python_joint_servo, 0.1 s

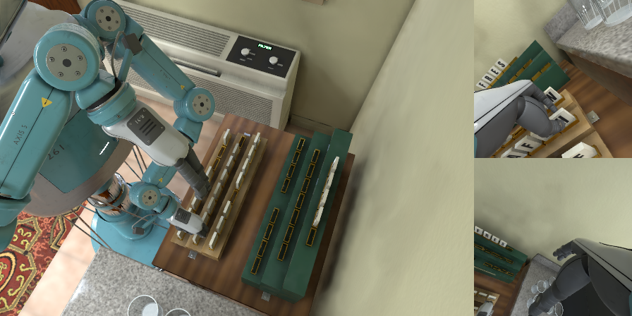R joints 116 -3 -60 70 65 -113 64, 467 38 636, 0 0 -100, 100 0 0, 96, tips 15 -12 123, 21 106 124, 4 106 125. L joints 46 16 -90 96 1 -94 104, 415 52 84, 11 4 -99, -94 -33 -12, 9, tips 16 -30 124, 15 -64 125, 7 -43 74. Torso joints 421. Base. Camera 699 -92 1148, -28 35 -89, 80 60 -2
right.servo_j([2.026, -0.048, -1.047, 1.227, 1.129, -1.967, 1.120])
right.gripper.move(0.096)
right.move_thumb(0.015, -0.012, 0.123)
right.move_index(0.021, 0.106, 0.124)
right.move_middle(0.004, 0.106, 0.125)
left.servo_j([0.797, 0.271, -1.575, 1.675, 0.009, -1.636, 1.818])
left.gripper.move(0.009)
left.move_thumb(0.016, -0.030, 0.124)
left.move_index(0.015, -0.064, 0.125)
left.move_middle(0.007, -0.043, 0.074)
torso.move(0.421)
base.move(0.000, 0.000, 0.000)

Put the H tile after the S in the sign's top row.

left.servo_j([0.792, 0.270, -1.577, 1.660, 0.004, -1.620, 1.821])
left.move_thumb(0.015, -0.029, 0.124)
left.move_index(0.015, -0.064, 0.126)
left.move_middle(0.006, -0.043, 0.074)
